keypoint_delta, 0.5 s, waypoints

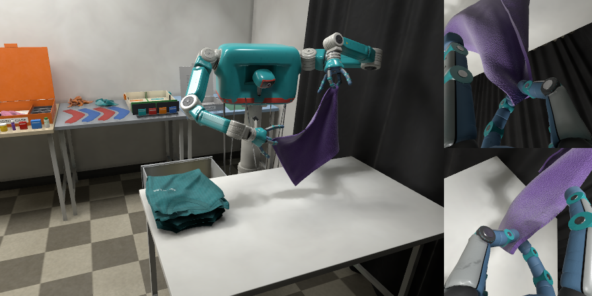R 254 537 1372, 85 37 36, 38 3 -92, 0, tips 0 -7 120, 75 0 122, 0 5 119, -75 0 122. L 513 300 1452, 1 86 -52, 82 29 49, 0, tips 0 8 120, 83 0 119, 0 -3 118, -75 0 122. Base. Camera 1615, 1 39 92, 100 -3 0

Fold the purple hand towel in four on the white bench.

R500500500t500515489i500500500m500477482r500500500 L500500500t500484488i502500498m500521482r500500500 B500500500
